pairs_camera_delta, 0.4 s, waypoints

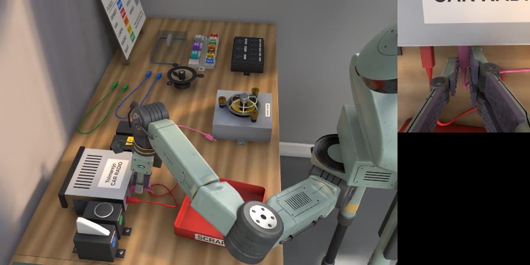R -160 144 1188, -19 72 66, 13 -65 75, 12. Base. Camera 960, 0 -75 -66

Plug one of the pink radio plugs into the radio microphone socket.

position x=+1 y=+0 z=+0 rotation rx=+0.5 ry=+0.3 rz=-0.4 grip=-12 | base forward=+0 left=+0 turn_left=+0.0
